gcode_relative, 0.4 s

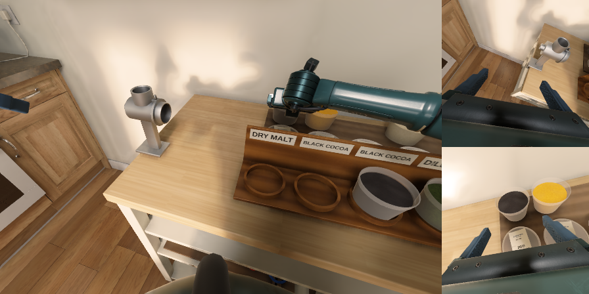R 640 -241 948, 74 -28 -62, -34 -94 1, 110. L 418 382 1090, 70 -10 -71, -14 -99 0, 110. Base. Head -2 41. Camera 113 -3 1249, 75 -3 -66, -4 -100 0

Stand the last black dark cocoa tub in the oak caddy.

T1 G91 G1 X33.3 Y-3.4 Z-20.1 A0.0 B-0.4 C-2.5 S110.0
